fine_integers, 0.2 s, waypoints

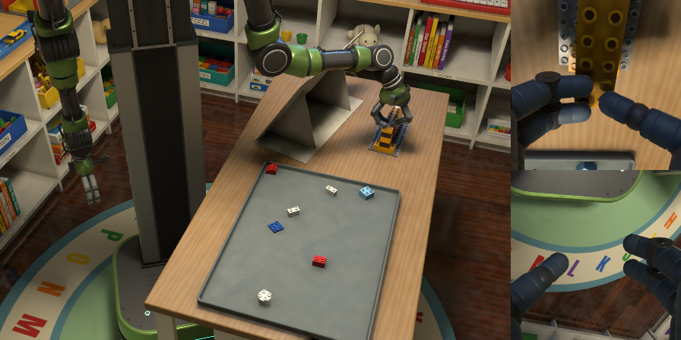R -78 -252 627, 38 8 -92, 90 19 39, 45, tips 0 -32 145, 12 30 147, -12 30 147. L 84 684 880, 0 0 -100, 59 80 0, 4, tips 0 11 128, 12 -11 131, -12 -10 131. Base. Camera 1442 -87 1989, -73 19 -65, 24 97 1
-7799,-25215,62690,18046,22154,4442,4486,0,-3163,14548,1152,3033,14664,-1151,3033,14664,8374,68437,87978,9819,29796,21,433,0,1087,12844,1152,-1075,13069,-1151,-1038,13075,0,0,0

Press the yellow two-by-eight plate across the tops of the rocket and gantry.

-7791,-25223,62676,18045,22152,4447,4537,0,-3247,14523,1152,3067,14670,-1151,3067,14670,8293,68245,87087,9826,29806,-7,560,0,1222,12947,1151,-1057,13079,-1152,-1021,13085,-6,1,3
